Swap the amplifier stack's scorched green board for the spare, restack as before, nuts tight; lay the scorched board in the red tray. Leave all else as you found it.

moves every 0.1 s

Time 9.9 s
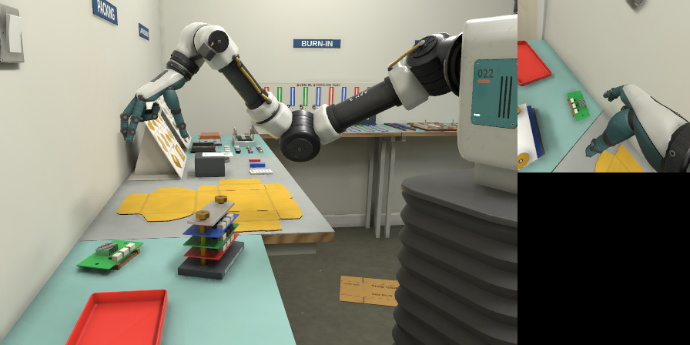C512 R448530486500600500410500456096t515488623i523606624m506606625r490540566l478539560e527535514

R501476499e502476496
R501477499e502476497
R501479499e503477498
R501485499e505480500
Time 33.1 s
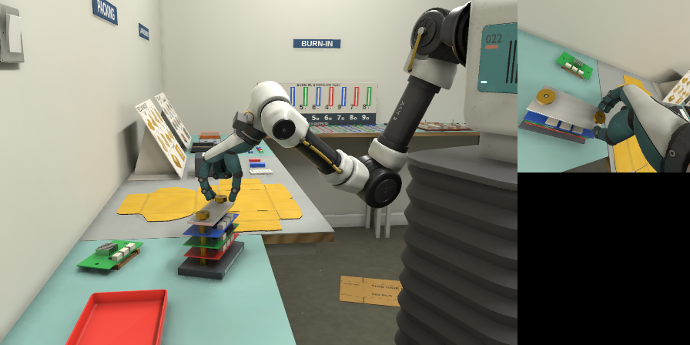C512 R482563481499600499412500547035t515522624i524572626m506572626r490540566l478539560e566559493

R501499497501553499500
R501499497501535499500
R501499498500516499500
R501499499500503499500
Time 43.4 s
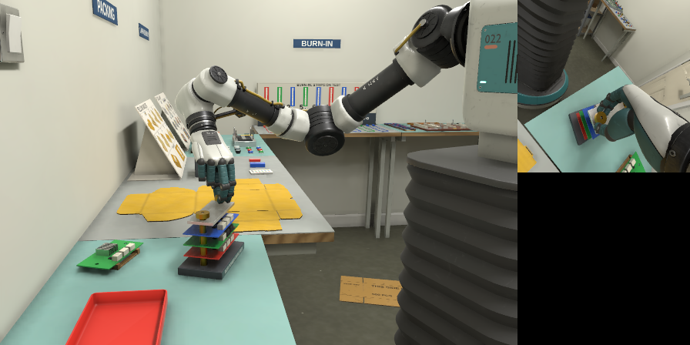C512 R481562481500600500544500410020t515528625i524563626m507564626r490543556l478542551e541533522

R501499500501542500500t500496500i500504500m500504500
R502498500500552500500t500492499i500510499m500508499r500499502l500499502
R502498500500552501500t500494500i499509499m500506500r500499503l500499503
R502498499500550501500t500497500i500505500m500503500r500500505l501498505
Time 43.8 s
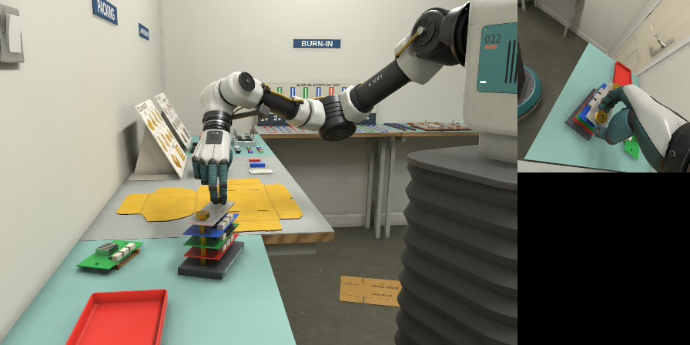C512 R482563482501600501485501401035t515522624i524572625m507572625r490542558l478541553e552526540

R502498498499547501500i499500500r500500505l501499503
R501498497499546501500i500498500r500499503l501498504
R501499497499546501500r500500502
R501499497500547500500r500500502l501499503
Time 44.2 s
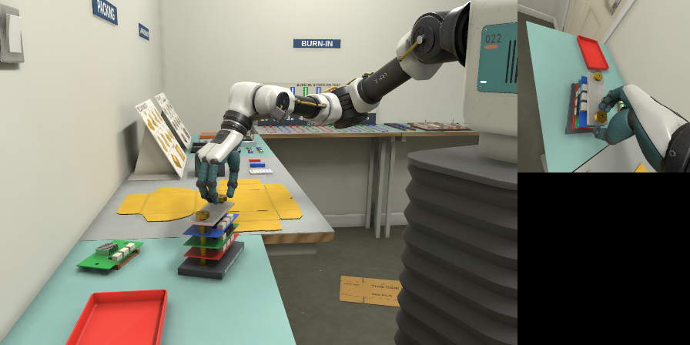C512 R482562481500600500430500428036t515521625i524572625m507572626r490541562l478539558e560522548

R501499498500547500500r500500502
R500498498500547500500r500500502
R499499499501546500500
R500500499501547500500r500499501
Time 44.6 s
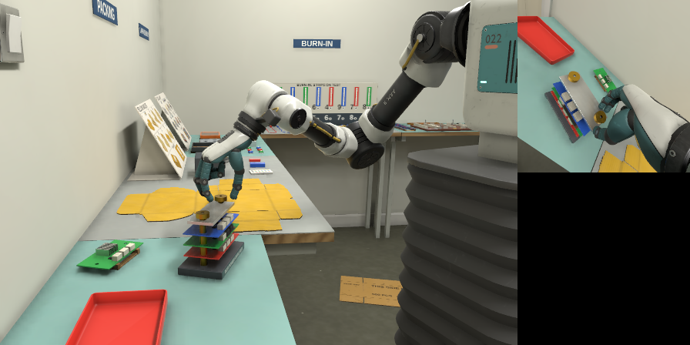C512 R482562481500600499402499482036t515521625i524572625m507572626r490541565l479539560e566547527

R501500498501548499500
R502500498501551499500r500499501
R501500497501554499500
R501500497501556499500
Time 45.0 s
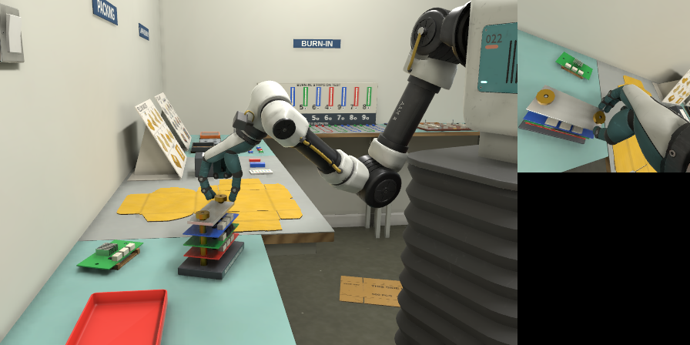C512 R482562481499600499412500548036t515521625i524572625m507572626r490540566l479539560e566559493

R501499497501553499500
R501499497501535499500
R501499498501516499500
hold
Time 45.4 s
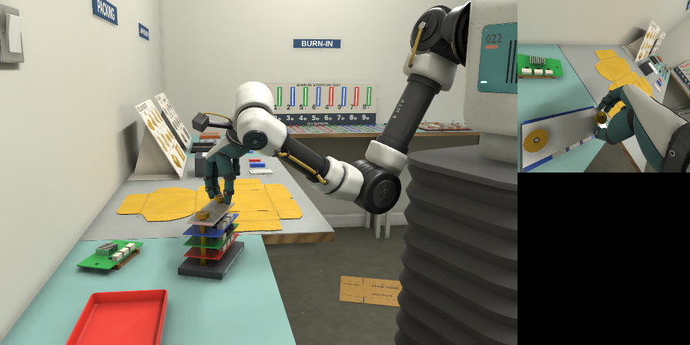C512 R481563481500600500446499584036t515521625i524572625m507572626r490540566l479539560e561557478

hold
hold
Rt500512500i500488500m500488500
Rt501505499i500498500m500497499
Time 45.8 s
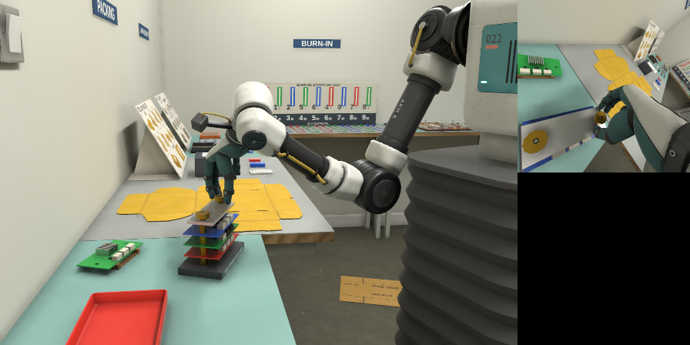C512 R482563481500600501446499584030t515524625i524569626m507569626r490540566l479539560e561557478

Rt500504500i500496500m500496500
Rt500502499i500497499m500498499
Rt501508499i499493499m499494499r500500499l500500499
Rt501513496i499492498m499492497r500500497l500500497
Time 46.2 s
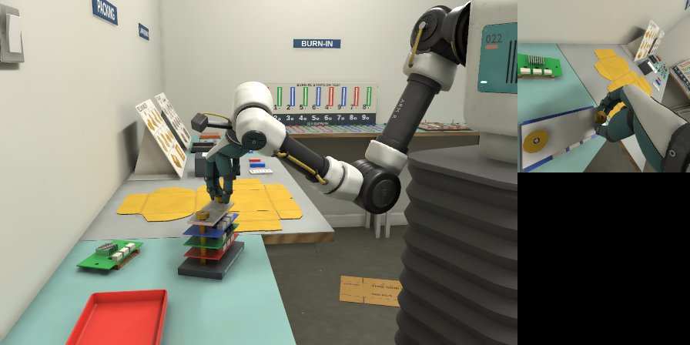C512 R482563481500600501446500584021t515528624i524564625m507565625r490540566l479539560e560557478

R501498500500489500500t501515496i499493498l501500497
R501498500499469499500i499493498m500493498r500500497
R502498500499451500500r500500497l501501497
R502498500500443500500
